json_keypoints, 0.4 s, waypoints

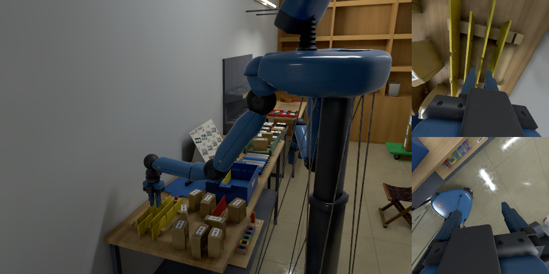R 285 -403 1017, 6 -5 -100, 0 -100 5, 94. L 540 434 947, 0 0 -100, 90 44 0, 24. Base. Camera -623 1128 1700, 71 -64 -30, -67 -74 -2
{"right": {"points": [278.1, -396.3, 1136.8, 284.7, -345.7, 1014.2, 284.9, -459.5, 1020.2]}, "left": {"points": [540.6, 434.6, 1067.3, 559.9, 443.6, 947.3, 520.6, 424.5, 947.4]}, "base": [0.0, 0.0, 0.000]}

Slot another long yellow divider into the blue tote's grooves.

{"right": {"points": [278.0, -396.3, 1136.4, 284.6, -345.7, 1013.7, 284.8, -459.5, 1019.7]}, "left": {"points": [539.9, 434.6, 1034.1, 559.3, 443.6, 914.0, 519.9, 424.4, 914.2]}, "base": [0.0, 0.3, -0.001]}
